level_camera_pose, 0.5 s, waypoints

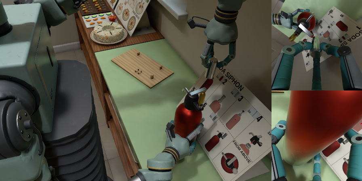R 209 750 554, 57 24 78, 81 0 -59, 110, tips 0 -77 146, 48 30 148, -47 29 148. L 247 454 613, 0 100 1, -8 -1 100, 22, tips 0 17 147, 17 -10 146, -18 -11 146. Base. Camera 850, 0 69 73, 100 0 0
R552687388557524578581500441110t500500500i500500500m500500500 L562614403500600501492499600022t500500500i500500500m500500500 B500500500

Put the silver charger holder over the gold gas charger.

R552687388557524579581500441095t499522504i501486500m502486499 L557608383500600500451500587008t500487494i485508493m515510492
